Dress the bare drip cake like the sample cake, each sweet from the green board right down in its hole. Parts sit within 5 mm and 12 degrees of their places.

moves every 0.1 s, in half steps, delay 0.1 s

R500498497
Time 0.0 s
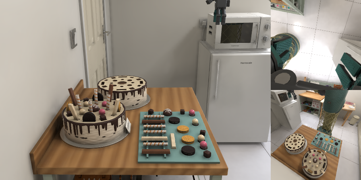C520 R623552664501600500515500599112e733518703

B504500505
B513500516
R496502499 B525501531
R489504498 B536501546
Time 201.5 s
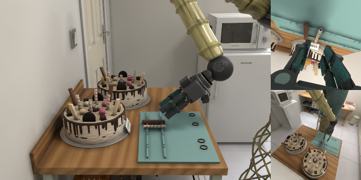C520 R528603479424565503496500400035e535475548

hold
R501502498500500500482
R496518502
R490536502
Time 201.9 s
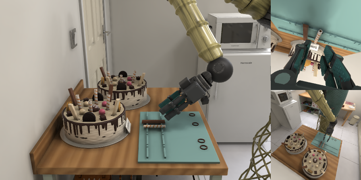C520 R528604479424565502497500400035e534475547

R487544500e486536488
R489542498e487538491
R492530501
R496514502500500500493
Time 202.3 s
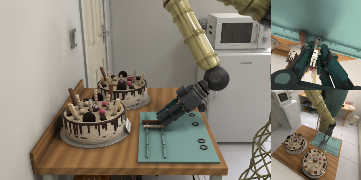C520 R526612479424565502497500400017e532482545

R500504500
R501498498500500500497
R500488500498502499500
R499472502496504499500
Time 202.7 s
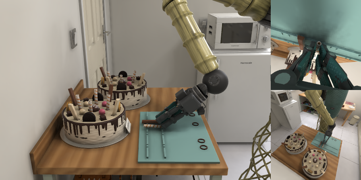C520 R525614479424565502497500400011e532483545

R498446509483512498500e504474556
R494428519470522498500e504472590
R487420536459530499500e508474617
R482424548453532496500e512484639
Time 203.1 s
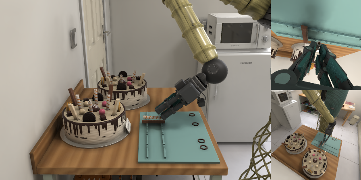C520 R525603481425566502487488402011e533478556

R479430558450534497500e516496653
R477440567451536495500e522508656
R474448570451538495500e529520657
R473454574450538494500e539532657
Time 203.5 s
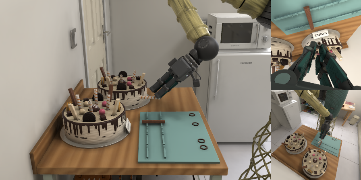C520 R520588494427568497462455419011e536476588

R473460577451538492500e547538654
R472464579453538494500e554540646
R472468579453538494500e560552639
R471472580452538491500
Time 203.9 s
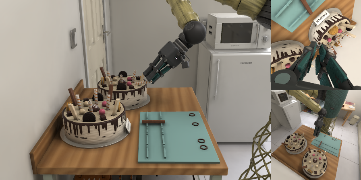C520 R514579510429570492440434454011e546484621

R471476583452538491500
R471478583452538491500
R472484582454538489500
R471486580452540488500
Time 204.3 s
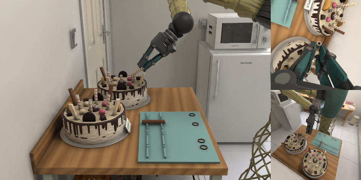C520 R508574528431571487428430499011e562496649

R469490582454540487500
R471492583455540488500
R472496582455540488500
R472502579455542485500
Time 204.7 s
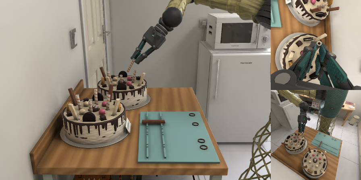C520 R501571547433572482429445544011e581509668

R470506577453542484500
R472512573453542484500
R474520570455542482500
R477526564456542483500
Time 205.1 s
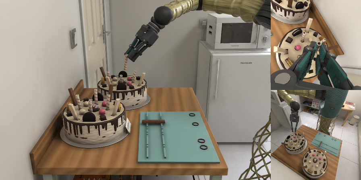C520 R495573564436573477444475579011e596520678

R480534551459538483500
R487540536463534484500
R492536519478522489500
R496528505491510495500
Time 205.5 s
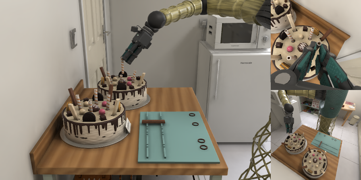C520 R490580576438574472469509594011e604526682

R500514497
R503504497
hold
hold
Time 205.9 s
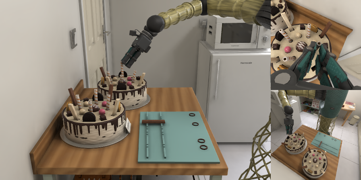C520 R490584576439574472473514595011e604526682

R500506497
R500512497
R500514497500500503500
R501516496
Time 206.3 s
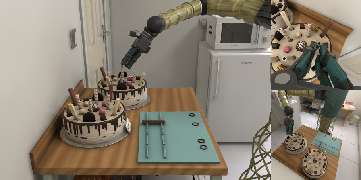C520 R490586576439574472473513595011e604526682

R501520496
R501522496
R501518496
R500514497
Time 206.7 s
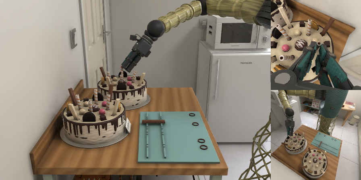C520 R490590576438573472473513595011e603526681

hold
R501502498
hold
hold
R501498498500500500507
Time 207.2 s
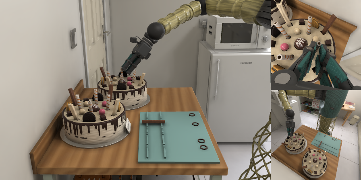C520 R490592575438573472473513595011e602526681

hold
hold
hold
R498496499
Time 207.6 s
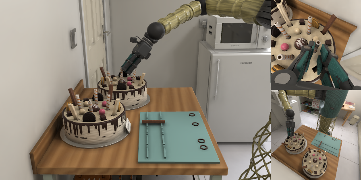C520 R490592575438573472473513595018e602526681

R500486500
R502470501
R507442495500502500500
R513420485502506501517
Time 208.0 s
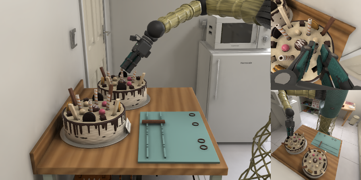C520 R490589576438573472473513595018e603526681

R528420455505510504500
R542436423506510505500
R549460403506510505500e429458463
R553482392505512504500
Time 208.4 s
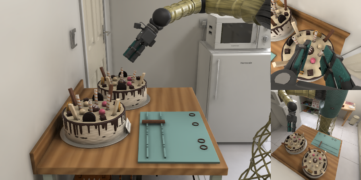C520 R496573567435572477478510597035e599522679

R554502388503512505500
R553510390503510505500
R551520394503508505500
R549524397503508505500e386462394
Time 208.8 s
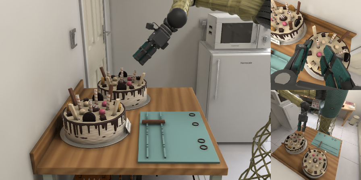C520 R507572543430570486486507599035e577510666

R548530399503508505500e385472383
R545536402502508504500e389480371
R544540403502508504500e396490360
R542544405503508505500e401504352
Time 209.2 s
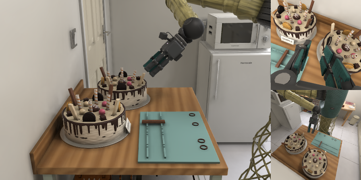C520 R517578522427568492492504600035e553503641

R541554403503508505500e408520340
R538562403503508505500e418534340
R533568415503508505500
R525572431503506505500
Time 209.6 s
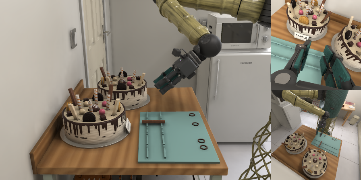C520 R526590501424565498499501600035e533507606

R512564455502504504500e472514397
R503546479e488492434
R500524494500502500500
R500508500
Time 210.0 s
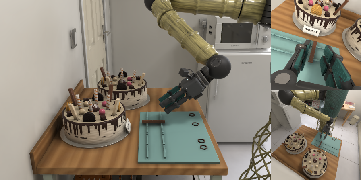C520 R529603490422562502502500600035e526512584

hold
hold
R500502500500500500486
R494516498
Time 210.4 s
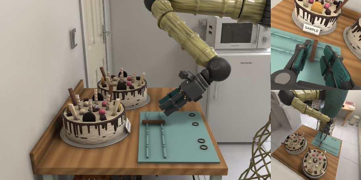C520 R529605490422562503503500600035e525512583

R489534498
R486544498
R487544500
R492528501
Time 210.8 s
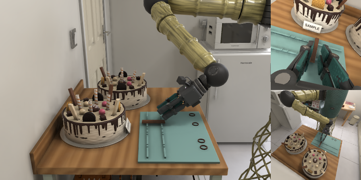C520 R527611490422562503503500600021e525516582

R496512499500500500493
R498504499
hold
R500502500500500500496
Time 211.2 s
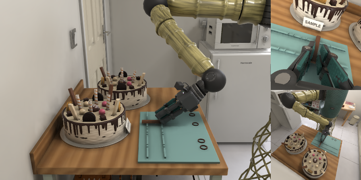C520 R525615490422562503503500600016e525518581

hold
hold
R500500500
R500488500
R500468503503500497500e504482517
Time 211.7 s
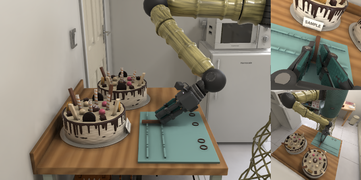C520 R525615490422562503503500600015e525518581

R499436510508496491500
R495412522514492483500
R489400541520488477500e534402580
R486398559524486476500e546406603
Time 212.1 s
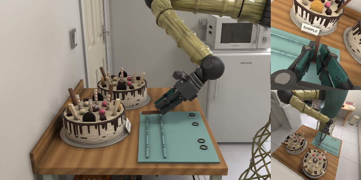C520 R525603492426567504500494600015e527507588

R483404575523484473500e560416612
R480414585525484471500e566432620
R476424593525482468500e572450619
R475434597523480467500e574466616
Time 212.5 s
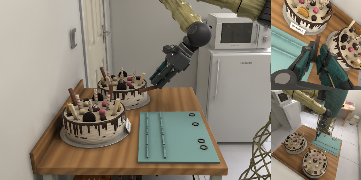C520 R521582507439579508485478597015e539489612

R472442603522480469500e574482611
R473450606522478469500e570496600
R470458609521478466500e565508590
R470466611520476464500e560514575
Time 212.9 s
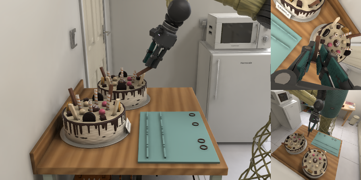C520 R515569529458590513464470588015e555485636

R469474610518476463500e552520566
R467480612518474463500e542522552
R465490612517472462500e533524541
R464502609514472459500e524522531
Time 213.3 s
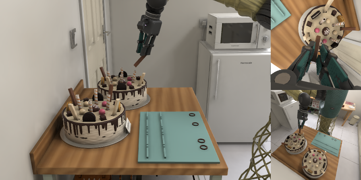C520 R509563553480596519440472575015e567490651

R463520605512472458500e510520516
R462538597512472458500e495520503
R464560569510472461500e476518485
R469574539507476467500e464516472
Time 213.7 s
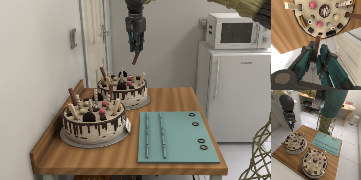C520 R501567576505597525420489559015e570495656

R480564514506486481500
R490540499
R498518499500500500500
hold
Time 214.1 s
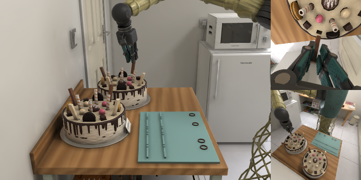C520 R496580581517594530413500549015e564497651

hold
hold
hold
R501498496499498502500
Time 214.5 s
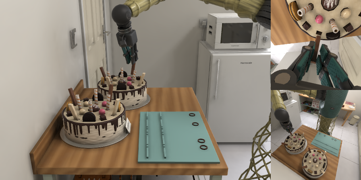C520 R496581581517594529413501549015e564497651

R500500494495498503500
R497506495
R498510496
R500512494
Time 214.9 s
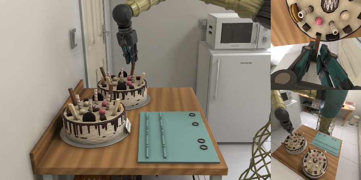C520 R496581580516595527412501548015e564498651

R498514493
R498518493
R498522493
R498522493
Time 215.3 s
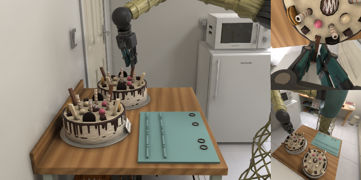C520 R495585579516595528413501549016e563498650

R497520492
R498512493
hold
R500504497
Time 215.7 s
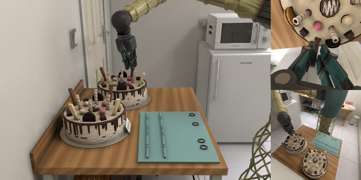C520 R495588578516595528413500549016e561498648

hold
hold
hold
R501498498
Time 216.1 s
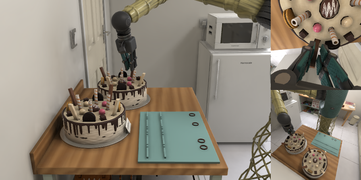C520 R494588578516595527413501548015e561499649

hold
hold
hold
hold
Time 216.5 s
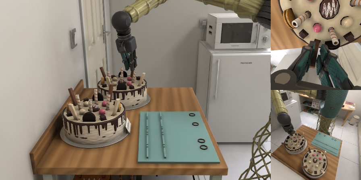C520 R495588578516595527413501548015e561499649

hold
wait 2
R500504497
R498508496
R498510496e497508500
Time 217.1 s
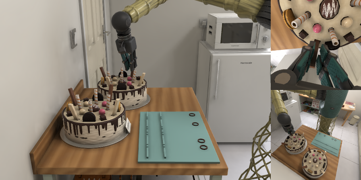C520 R494589578516595527413501548015e561499649

R500508497
R501504498
hold
hold
R501498498500500500510
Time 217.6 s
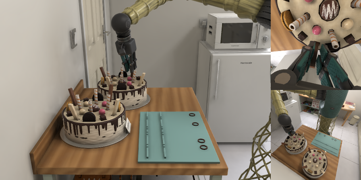C520 R494591578516595527413501548015e560500648

R501500498500500500507
hold
hold
R502492501
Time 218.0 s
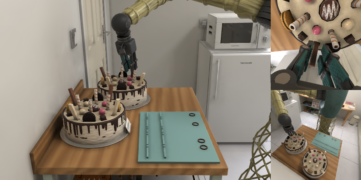C520 R494591578516595527413501548022e560500648

R503482503
R506464508
R508440512
R509418511496500502500e530488526
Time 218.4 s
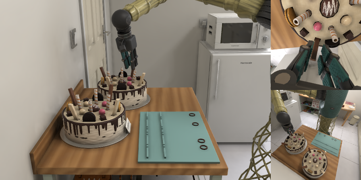C520 R495585579516595527412501548022e562499650

R507402504489500507500e540494537
R503402497481500510540
R498414490475500513540
R498436490477500512540
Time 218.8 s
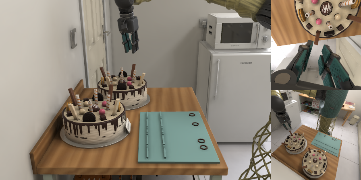C520 R496565580510598517412500548034e570496657

R500458494485500508540
R500476497493500505540
R500490497497500500535
hold
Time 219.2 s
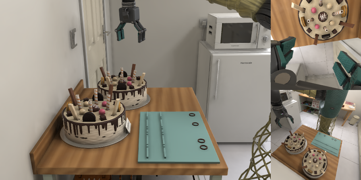C520 R495557579504600507412500548111e576497661

hold
R501500498
hold
hold
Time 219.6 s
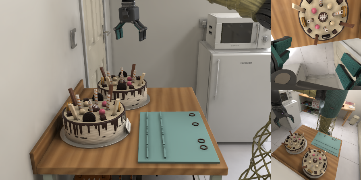C520 R495557579505600507412501548112e576497661

hold
hold
hold
hold
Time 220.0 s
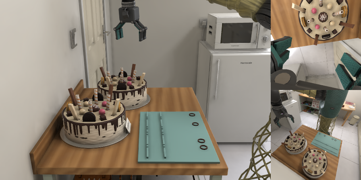C520 R495557578505600507412501548112e576497661

done
